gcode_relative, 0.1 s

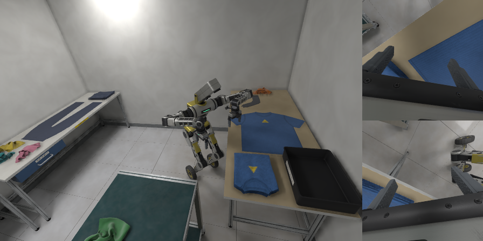R 432 -289 1011, 0 0 -100, -100 1 0, 110. L 391 103 1012, 0 0 -100, 0 100 0, 110. Base. Camera 1305 -855 1913, -76 36 -54, 50 86 -13

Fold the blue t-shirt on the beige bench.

M100 (base) 0.0 0.0 3.7
